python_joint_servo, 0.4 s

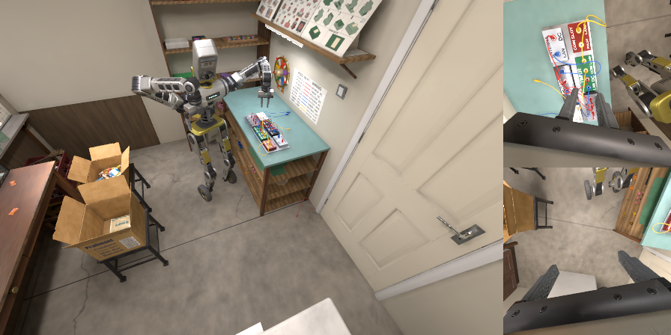R joints -16 135 38 99 -45 96 -147, 370 -283 1262, 0 0 -100, 0 100 0, 110. L joints -25 110 40 124 -67 91 -1, 325 306 1120, -1 -1 -100, -72 -70 1, 32. Torso joints 467. Base. Camera 1193 -726 1882, -47 49 -73, 71 71 2
right.servo_j([-0.272, 2.348, 0.669, 1.728, -0.789, 1.678, -2.566])
right.gripper.move(0.110)
left.servo_j([-0.434, 1.911, 0.701, 2.169, -1.172, 1.590, -0.014])
left.gripper.move(0.032)
torso.move(0.467)
base.move(0.000, 0.000, 0.000)

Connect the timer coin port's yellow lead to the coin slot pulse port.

right.servo_j([-0.271, 2.353, 0.672, 1.724, -0.785, 1.681, -2.565])
left.servo_j([-0.411, 1.838, 0.677, 2.184, -1.229, 1.586, 0.023])
torso.move(0.466)
